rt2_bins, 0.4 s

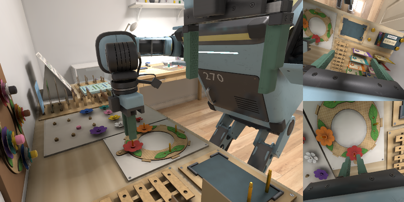R 527 5 51, 0 0 -100, 7 100 0, 19. L 489 263 240, 0 0 -100, 0 100 0, 110. Base. Camera 713 424 298, -50 -80 -33, -83 55 -7

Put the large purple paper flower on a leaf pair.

0 144 78 131 128 128 128 210 128 128 128 128 128 128 0 128 128 128
